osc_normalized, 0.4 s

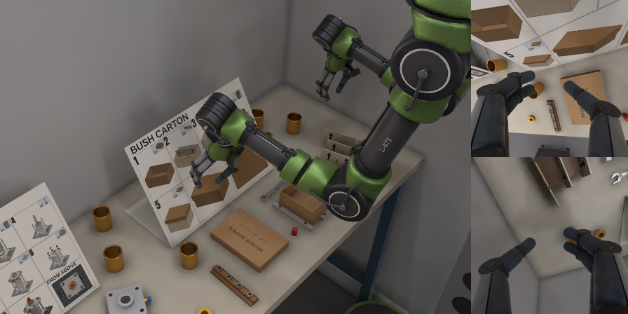R 507 -263 165, 4 7 -100, 25 97 8, 41, tips 0 -29 146, 12 28 147, -12 28 147. L 534 279 181, 28 24 -93, -41 -84 -34, 42, tips 0 30 146, 12 -29 147, -12 -29 147. Base. Camera -182 1084 1249, 45 -58 -68, -78 -63 2

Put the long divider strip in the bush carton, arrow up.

[-0.253, -0.054, 0.029, 0.026, 0.003, 0.594, 0.67, 0.000, 0.023, -0.007, 0.000, -0.018, -0.007, 0.000, -0.018, -0.007, -0.277, -0.617, -0.020, -0.221, 0.299, 0.310, 0.68, 0.000, -0.039, -0.001, 0.000, 0.037, 0.000, 0.000, 0.037, 0.000, 0.000, 0.000, 0.000]
